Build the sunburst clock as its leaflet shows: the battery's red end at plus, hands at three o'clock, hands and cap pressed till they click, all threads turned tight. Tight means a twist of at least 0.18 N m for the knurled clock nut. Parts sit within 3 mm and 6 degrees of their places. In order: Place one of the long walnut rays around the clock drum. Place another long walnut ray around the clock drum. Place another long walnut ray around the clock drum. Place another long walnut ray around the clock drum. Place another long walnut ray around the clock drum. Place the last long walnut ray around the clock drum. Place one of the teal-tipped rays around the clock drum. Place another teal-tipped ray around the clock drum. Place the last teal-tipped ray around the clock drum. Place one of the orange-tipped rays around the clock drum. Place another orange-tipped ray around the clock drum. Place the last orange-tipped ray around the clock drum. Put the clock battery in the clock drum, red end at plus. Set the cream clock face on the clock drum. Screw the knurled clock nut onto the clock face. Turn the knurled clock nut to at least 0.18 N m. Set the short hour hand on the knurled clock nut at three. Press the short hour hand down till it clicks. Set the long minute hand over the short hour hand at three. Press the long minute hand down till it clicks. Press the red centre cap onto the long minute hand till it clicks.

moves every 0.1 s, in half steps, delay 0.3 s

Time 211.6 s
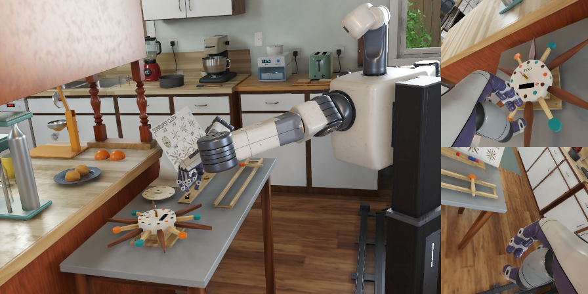C518 R601645756500600500439500579018t515531624i524563626m506564625r490540566l479539560e700593737 L470654642497600499600503500017t515469625i523437626m507437625r490459566l478461559e492602559

L568472594502578496500
L566474590502574498500
L557478575500562498500
L541486556500546498500
L524492535500530498500
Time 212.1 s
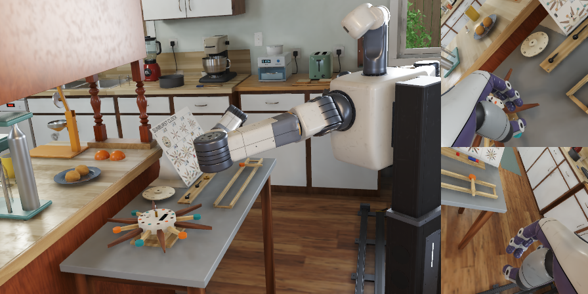C518 R601645756500600500439500579018t515531624i524563626m506564625r490540566l479539560e700593738 L488647666499600500577501437017t515469625i523437626m507437625r490459566l478461559e488605569

L511496515
hold
hold
hold
hold
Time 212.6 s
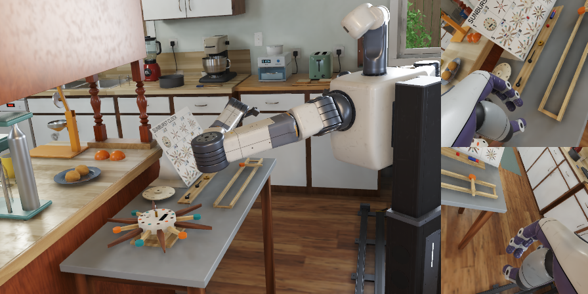C518 R601645756500600500439500579018t515531624i524563626m506564625r490540566l479539560e700593737 L494645674499600500560500420017t515469625i523437626m507437625r490459566l478461559e487607574

hold
hold
L500502500
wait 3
B500499502
B501498507
B502497515
B504495523
